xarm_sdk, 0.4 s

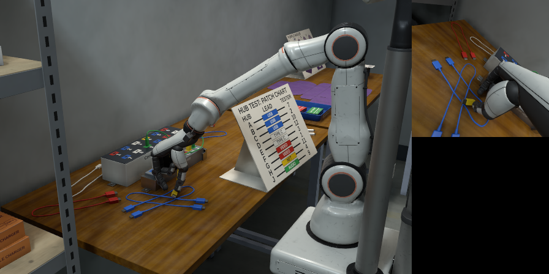R 553 128 909, -6 -1 -100, 99 14 -6, 10, tips 21 45 176, 22 89 178, 9 62 105, -14 57 94, -31 55 84. Base. Camera -219 1150 1560, 50 -79 -36, -84 -54 1
arm.set_servo_cartesian([553.0, 127.6, 909.3, -176.3, -0.1, 98.2])
arm.set_gripper_position(60)
arm.move_thumb(20.8, 44.7, 176.5)
arm.move_index(22.1, 89.2, 177.7)
arm.move_middle(9.2, 62.0, 105.4)
arm.move_ring(-14.0, 57.3, 93.7)
arm.move_little(-30.6, 55.1, 84.3)
base.move(0.0, 0.0, 0.0)

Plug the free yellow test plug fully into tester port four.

arm.set_servo_cartesian([552.9, 126.8, 910.5, -176.3, -0.1, 98.3])
arm.set_gripper_position(64)
arm.move_thumb(21.2, 44.5, 176.6)
arm.move_index(22.0, 89.2, 177.7)
arm.move_middle(9.1, 62.0, 105.5)
arm.move_little(-30.3, 55.0, 84.3)
base.move(0.0, -0.1, 0.0)
